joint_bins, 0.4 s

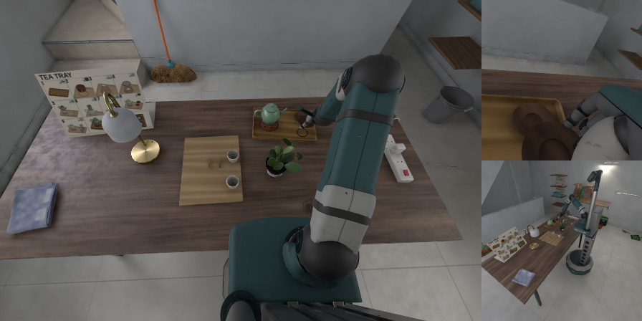R joints 16 51 102 -14 30, 660 -141 89, 20 26 -95, 77 -64 -1, 47, tips 15 4 124, 15 89 125, 6 44 73. Torso joints 663. Base. Head 0 60. Camera 7 173 848, 50 0 -87, 0 -100 0

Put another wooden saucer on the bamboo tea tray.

129 131 127 126 128 116 128 128 128 128 128 128 128 128 128 128 128 128 128 128 128
